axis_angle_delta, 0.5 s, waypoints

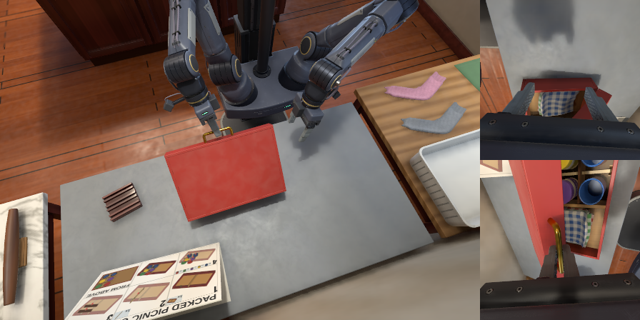R 373 -313 1052, 44 21 -88, -89 0 -45, 9. L 409 -36 976, 17 -24 -95, 98 0 18, 80. Base. Camera 758 -345 1730, -36 10 -93, 30 95 -2

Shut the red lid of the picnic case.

right position: -4.2 -0.1 -5.5; rotation: 0.02 1.00 -0.08 1.6; gripper: 0.6
base: 0.0 0.0 0.0
